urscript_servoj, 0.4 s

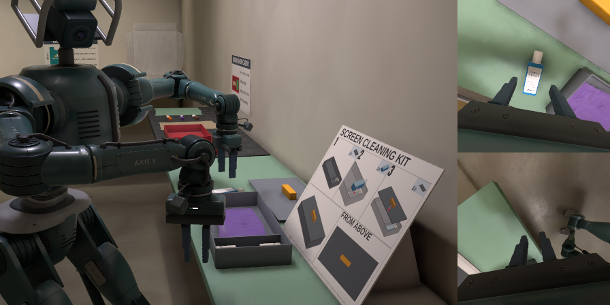R joints 82 46 -86 97 85 -89 -56, 482 -219 89, 0 0 -100, -96 -29 0, 24. L joints 101 93 -108 128 -95 85 -97, 308 383 88, -1 0 -100, 74 -68 -1, 66. Torso joints 357. Base. Camera 896 -1108 532, -35 91 -23, 93 36 0
servoj([1.4392, 0.8079, -1.5032, 1.6955, 1.4801, -1.5548, -0.9783]) # right
rq_move(199) # right
servoj([1.7579, 1.6196, -1.8872, 2.2301, -1.6534, 1.4817, -1.6997]) # left
rq_move(103) # left
set_torso([0.357])
set_base([0.000, 0.000, 0.0000])

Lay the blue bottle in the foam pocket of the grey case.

servoj([1.7041, 1.6074, -1.9230, 2.2178, -1.7040, 1.4071, -1.6888]) # left
rq_move(107) # left
set_base([0.000, 0.000, 0.0003])
